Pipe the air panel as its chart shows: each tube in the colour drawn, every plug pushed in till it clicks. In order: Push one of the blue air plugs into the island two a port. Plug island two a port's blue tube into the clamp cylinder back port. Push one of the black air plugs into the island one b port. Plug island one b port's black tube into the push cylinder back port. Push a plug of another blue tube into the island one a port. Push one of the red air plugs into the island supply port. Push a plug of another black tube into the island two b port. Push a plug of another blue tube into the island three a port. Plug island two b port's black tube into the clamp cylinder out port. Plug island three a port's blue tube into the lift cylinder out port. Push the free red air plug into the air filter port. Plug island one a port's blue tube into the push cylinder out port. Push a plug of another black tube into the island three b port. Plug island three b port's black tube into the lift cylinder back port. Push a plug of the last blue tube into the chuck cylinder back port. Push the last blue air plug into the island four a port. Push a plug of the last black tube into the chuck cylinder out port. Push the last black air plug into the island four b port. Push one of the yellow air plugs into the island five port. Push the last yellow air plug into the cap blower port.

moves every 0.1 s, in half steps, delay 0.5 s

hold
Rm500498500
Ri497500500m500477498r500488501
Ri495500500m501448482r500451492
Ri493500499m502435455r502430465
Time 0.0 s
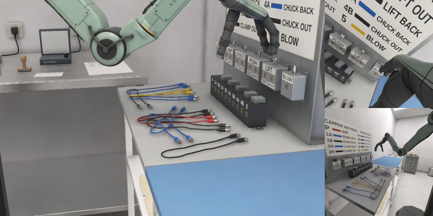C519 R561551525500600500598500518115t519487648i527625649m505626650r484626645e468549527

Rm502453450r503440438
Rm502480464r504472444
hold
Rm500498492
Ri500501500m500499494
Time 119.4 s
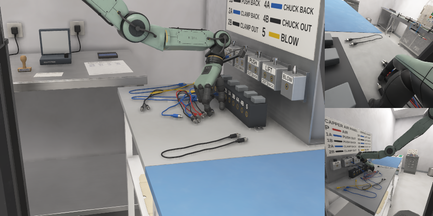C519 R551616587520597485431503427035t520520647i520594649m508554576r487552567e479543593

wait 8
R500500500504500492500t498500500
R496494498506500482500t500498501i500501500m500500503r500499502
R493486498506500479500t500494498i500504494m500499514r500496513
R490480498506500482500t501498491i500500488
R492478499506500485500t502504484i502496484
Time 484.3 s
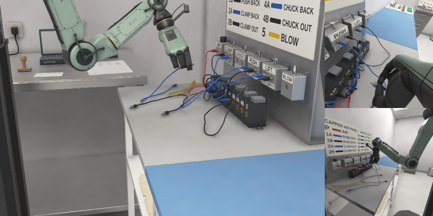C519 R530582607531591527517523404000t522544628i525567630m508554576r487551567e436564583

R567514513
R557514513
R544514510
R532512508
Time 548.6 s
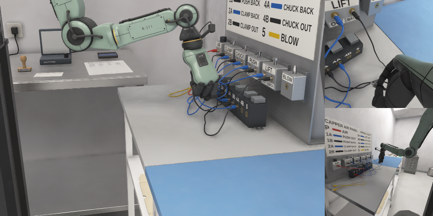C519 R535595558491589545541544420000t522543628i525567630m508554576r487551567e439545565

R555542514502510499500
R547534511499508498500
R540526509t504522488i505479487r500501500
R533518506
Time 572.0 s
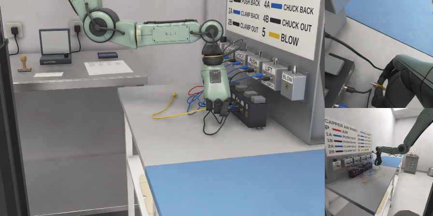C519 R552608555509587549499549413000t523543628i525566630m508554576r486551568e458537563

Rt502517491i504483490m500501499r500501499
Rt501513494i503486493m500501498r500501498
Rt501510496i502489495
hold
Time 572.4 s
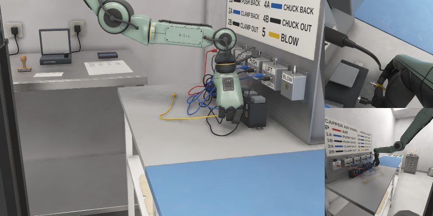C519 R561613555509587549499549413000t523543628i525566630m508554576r486551568e469531563

R503500500t501511495m500500501r500500501
R506498501498496501500
R510498502498494501500
R511498501
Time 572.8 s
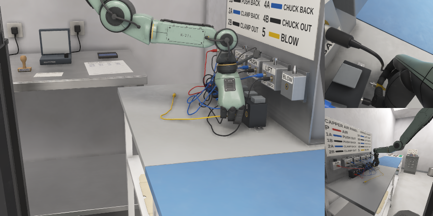C519 R562614555509587548499549413000t523542628i525566630m508554575r486552567e469530563

R513498500500498500500
R511498501500498500500
R508498501
R508498501t501512494i502488493
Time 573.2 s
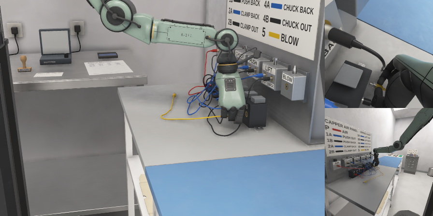C519 R563613555508587548500548412000t523542629i525566631m508555575r486552567e470530563

R510496502t502515493i503486492
Rt503517491i504484490
Rt503519490i504482489
Rt503521488i504480487
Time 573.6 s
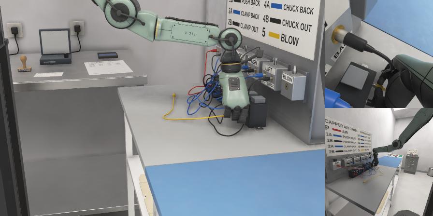C519 R565613555507587548502548412000t522542629i525566631m508555575r486552567e473527563

Rt504523487i505478485
hold
R507498502
R508496501
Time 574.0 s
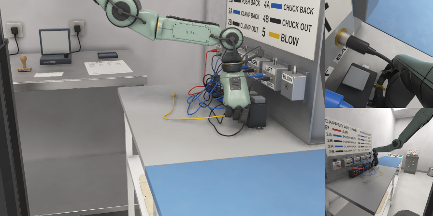C519 R566613555507587548502548412000t522542629i525566631m508555575r486552567e474526563

R513496503
R515496503
R518496503
R521496504
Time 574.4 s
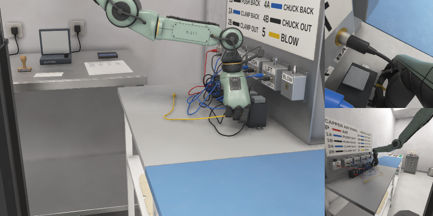C519 R566613555507587548502548412000t522543628i525567631m508555575r486552567e474526563

R525496506
R526496507
R528496506
R529494507
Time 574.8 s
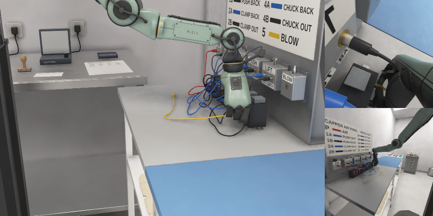C519 R566613555507587548502548412000t521543628i525567631m508555575r486552567e476525563

hold
hold
hold
R511496504
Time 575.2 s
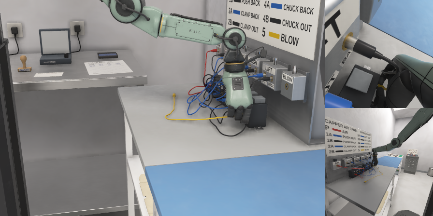C519 R568613555506587548501548412000t518544628i525567631m508555575r486552567e478523563

R505496503t508521488r500499501
R503496503t507515492i504484490m500499503r500498503
Rt505503497i501498496m500499507r500498506
Rt504494500i499508499m500497510r500496509
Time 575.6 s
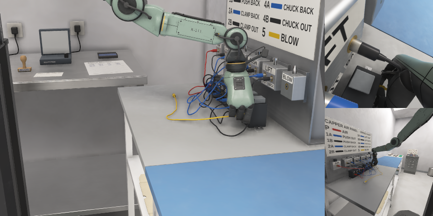C519 R569613555507587548501548412000t517544628i525567631m508555575r486552567e479522563

Rt504493501i499509500m500499507r500498509
Rt503493502i499509501
Rt501497501i500504500m500500503r500500503
Rt501498500i500501500m500500504
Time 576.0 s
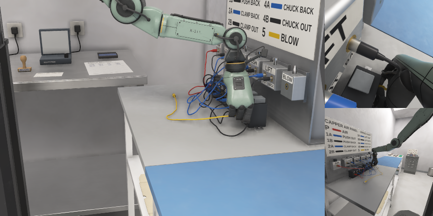C519 R568613555507587548502548412000t518544628i525567631m508554576r486551568e477524563

Ri500499500r500500501
Ri500499500
Rt500499501i500499500
hold
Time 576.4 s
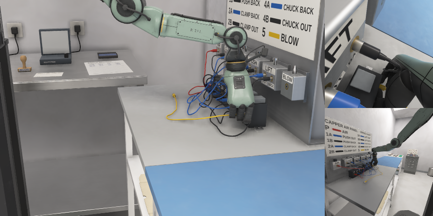C519 R569612556507587548502548412007t522538628i524576631m508552585r486548578e478524563

hold
R492482499t500498500i499501500
R480466498
R462464497500498500500t500499500i500501500
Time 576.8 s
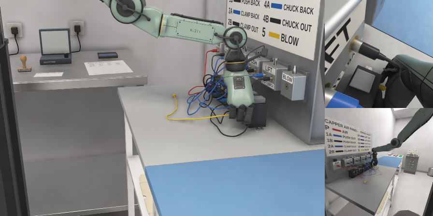C519 R569612556507587548502548412009t522536628i524576630m508552589r486548580e478524563

R448466496
R441468496498496501500t500501500
R433468500497492500500
R426470503497488500500
R422470514497480500500
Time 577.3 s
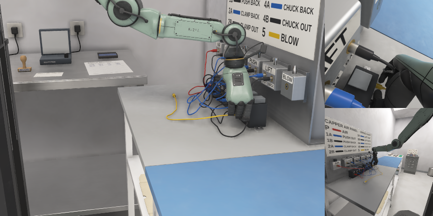C519 R567609556507588548502548412010t522535629i523577631m508552589r486548580e474527563

R420470534493470498500
R423474557489460496500
R433484582487448493500
R444490599487440490500
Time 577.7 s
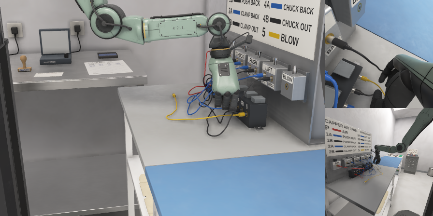C519 R554601555506588547505546412010t522535629i524577630m508552589r486548580e459537564

R449494608487436487500
R451498611490436485500
R455502610493438482500
R463508607496438483500
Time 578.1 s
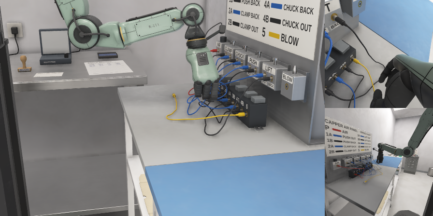C519 R537595561499591542525541412010t522536629i524577630m508552589r486548580e441545567

R474520605496436483500
R484528605499438480500
R490534606502440480500
R492536602505442481500
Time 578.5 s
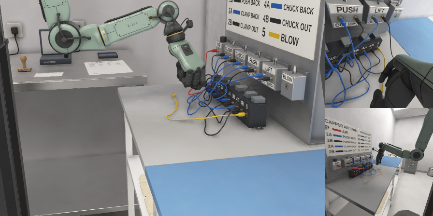C519 R525593584492595530566527430010t522536629i524577630m508552589r486548580e423548571

R491538594507446484500
R492536579507456487500
R495534558505472491500
R498526535505486496500
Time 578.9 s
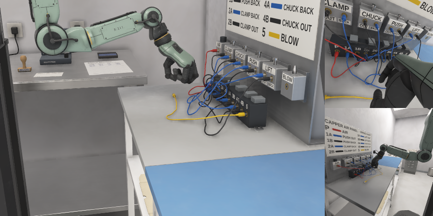C519 R519597607493597522594514468010t522536629i524577630m508552589r486548580e413549570

R498512514503494497500
hold
hold
R500500500
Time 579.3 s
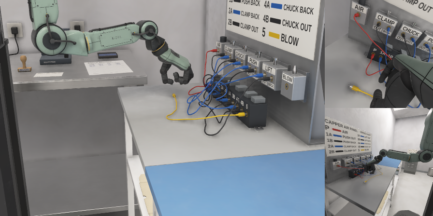C519 R517605627496597522600502507010t522536629i524577630m508552589r486548580e412549570

R501506507
R498518517501502502500
R497528528
R495536535500502500500
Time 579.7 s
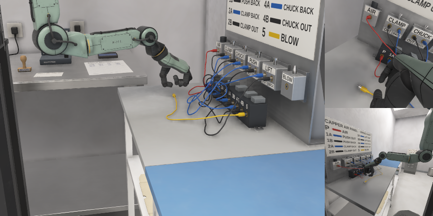C519 R517608631497597523599500514010t522536629i524577630m508552589r486548580e413549570

R497538531502504499500
R498536522
R498530514
R499524506
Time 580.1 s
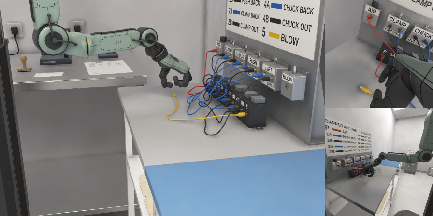C519 R517610633497597524599500513010t522536629i524577630m508552589r486548580e413549571

R500516500
hold
hold
R500502500
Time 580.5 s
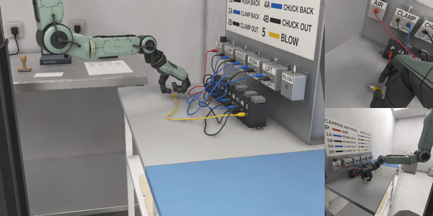C519 R516618640497597525599500511010t522536629i524577630m508552589r486548580e416549573

hold
R500504500i500499500
Rt500504500i501495500
hold
